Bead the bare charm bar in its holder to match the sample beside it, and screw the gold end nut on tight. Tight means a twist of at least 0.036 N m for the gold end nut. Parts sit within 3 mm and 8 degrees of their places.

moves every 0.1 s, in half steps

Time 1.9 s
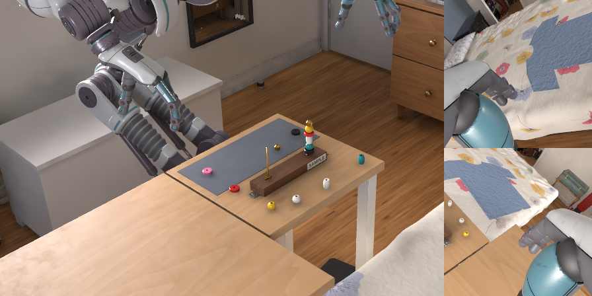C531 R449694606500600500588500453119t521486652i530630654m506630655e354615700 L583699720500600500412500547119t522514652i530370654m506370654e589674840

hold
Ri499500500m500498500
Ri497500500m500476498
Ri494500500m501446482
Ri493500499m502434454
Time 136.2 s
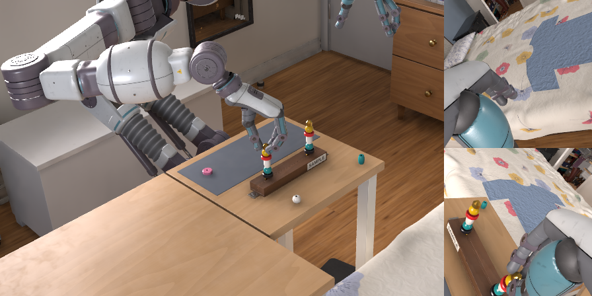C531 R511734636500600500597500478008t521543654i533572655m509571655e372691652 L583699720500600500412500547119t522514652i530370654m506370654e589675840

R502502501500532500500t501510496i499497498m500497497
R501500503500550500500t501511496i500495498m500495497
R501500503500564500500
R501500503500568500500
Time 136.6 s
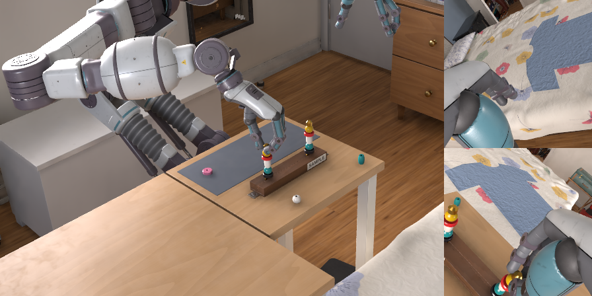C531 R511735636500600501584500445005t520546652i534572654m509571654e373691652 L583699720500600500412500547119t522514652i530370654m506370654e589675840

R501500503500570500500
R501498503499570502500t503509498e543484483 Le502500501
R504498502499572502500
R504498502499572502500
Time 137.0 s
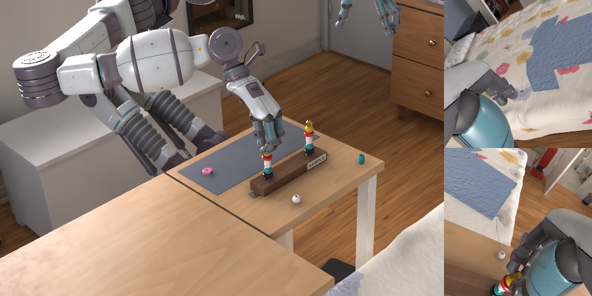C531 R512735636501600501548500412004t519546652i534571654m509571654e381689649 L583699720500600500412500547119t522514652i530370654m506370654e589675840

R503502504499570502500t505508498e572480479 Le502502501
R504500502499570502500
R502500501498572504500
R502500501500572504500t506509498i498495499e586480483 Le501500498
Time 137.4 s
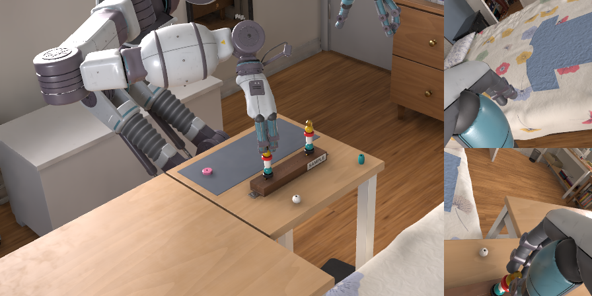C531 R512735636501600500501500400004t519546652i534571654m509571654e394686645 L583699720500600500412500547119t522514652i530370654m506370654e589675840

R504500500501568503500
R503500499501566503500
R502500501501552503500
R502500501498536504500
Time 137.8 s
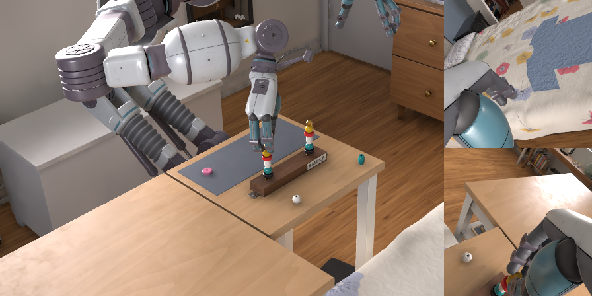C531 R512734636501600500462501408005t521546653i533570654m509572654e408683643 L583699720500600500412500547119t522514652i530370654m506370654e590675840

R500500500499520502500
hold
hold
hold
Rt501506498i500499499m500495498
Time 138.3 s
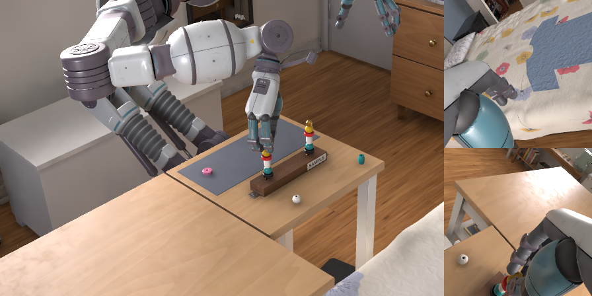C531 R512734636501600500457500410005t523546653i533570654m509572654e411683642 L583699720500600500412500547119t522514652i530370654m506370654e590675840

Rt500501500i500499500m500499500
Rt500499500i500501500m500501500
hold
Rt500499500i500501500m500501500
Ri500501500m500501500
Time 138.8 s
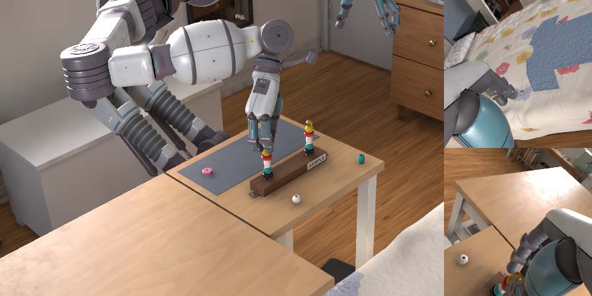C531 R512734636501600500457500410009t522543653i534571654m509574655e411683642 L583699720500600500412500547119t522514652i530370654m506370654e590675840

Rt500496500i500505500m500505500
Rt500491499i500510500m500509499
Rt500489499i500512500m500510499
Rt499493500i500507500m500505500
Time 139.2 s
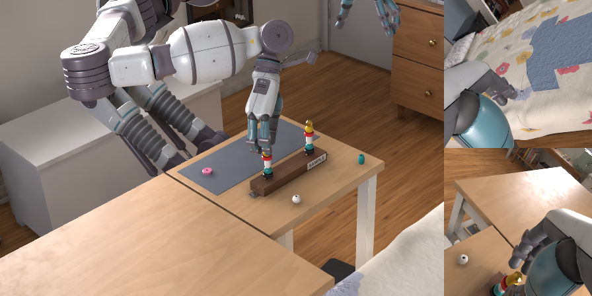C531 R512734636501600500457500410028t522534653i534582654m509583654e411683642 L583699720500600500412500547119t522514652i530370654m506370654e590675840

hold
hold
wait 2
R500486500t500497500i500503500m500503500e504488502
R499468502t500494500i500507500m500506500e501476503
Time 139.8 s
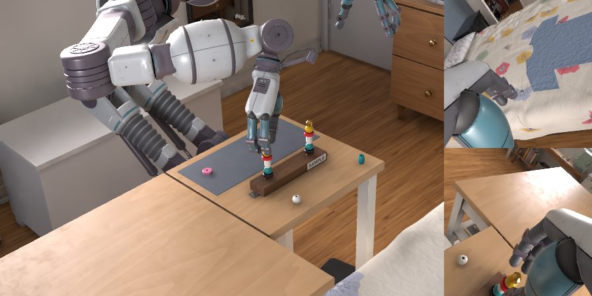C531 R512733636501600500456500410033t521531653i534584654m509585654e411682642 L583699720500600500412500547119t522514652i530370654m506370654e589675840

R496444503500496500500t500493500i500507501m500507500e497462505
R492438503500494500500e490460506
R488444503500488500500i500502500e481472507
R484460506500484500500e469486505
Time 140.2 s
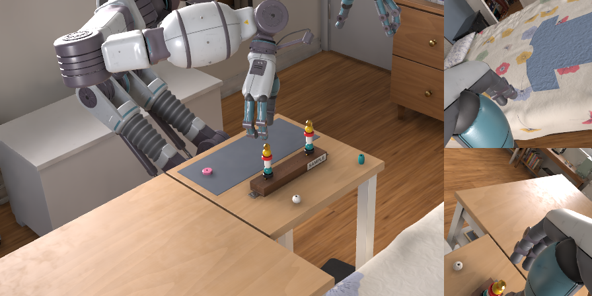C531 R511722637501600500462500408044t521526653i534590655m509591654e409675643 L583699720500600500412500547119t522514652i530370654m506370654e589674840

R477474507500480500500
R472476507500478500500
R468476511500472500500
R465474512500468500500
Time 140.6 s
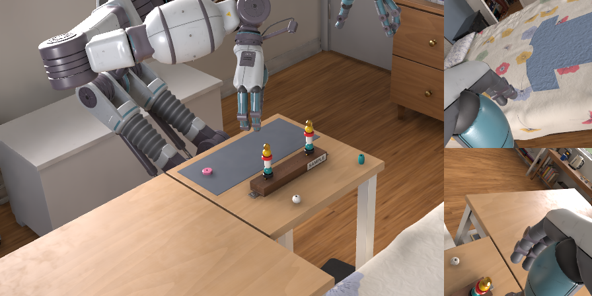C531 R505717639501600500479500402045t521526653i534591654m509591654e400676644 L583699720500600500412500547119t522514652i530370654m506370654e589674840

R463472513500466500500
R461472512502466501500
R466476511502470501500
R472480507500476500500
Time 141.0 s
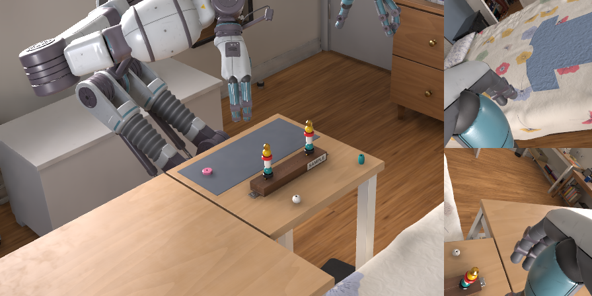C531 R498711641500600500501500400045t521526653i534591654m509591654e388681647 L583699720500600500412500547119t522514652i530370654m506370654e589674840

R481486507500482500500
R489492504500490500500
R496496503
hold
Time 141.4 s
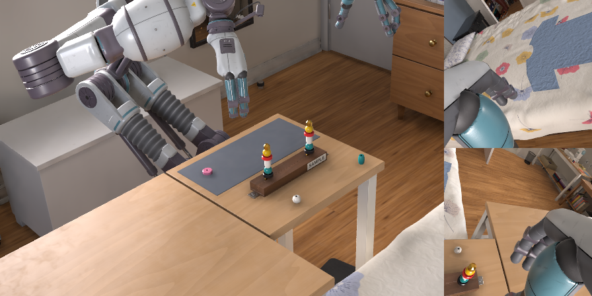C531 R496710642500600500507500400045t521526653i534591654m509591654e383683648 L583699720500600500412500547119t522514652i530370654m506370654e589674840

hold
hold
hold
R500500500500498500500
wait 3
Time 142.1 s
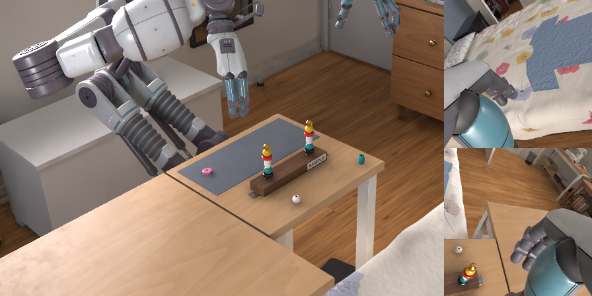C531 R496710642500600500508500400045t521526653i534591654m509591654e383683648 L583699720500600500412500547119t522514652i530370654m506370654e589674840

hold
hold
hold
hold
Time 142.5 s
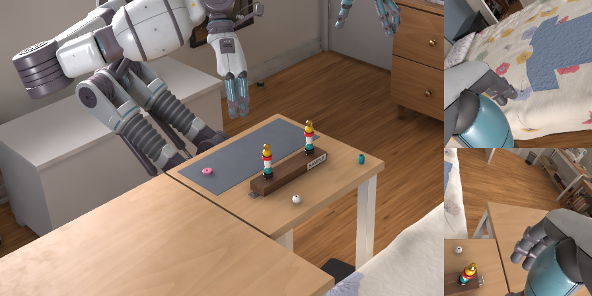C531 R496710642500600500508500400045t521526653i534591654m509591654e383683648 L583699720500600500412500547119t522514652i530370654m506370654e589674840

hold
hold
hold
hold
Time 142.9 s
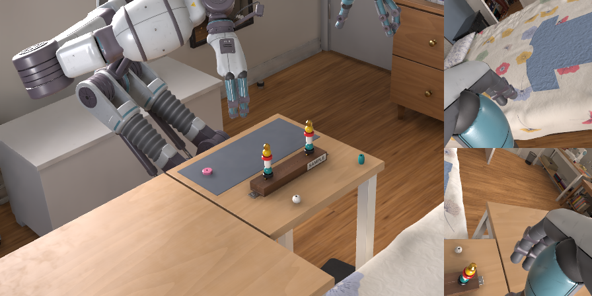C531 R496710642500600500508500400045t521526653i534591654m509591654e383683648 L583699720500600500412500547119t522514652i530370654m506370654e589674840

done
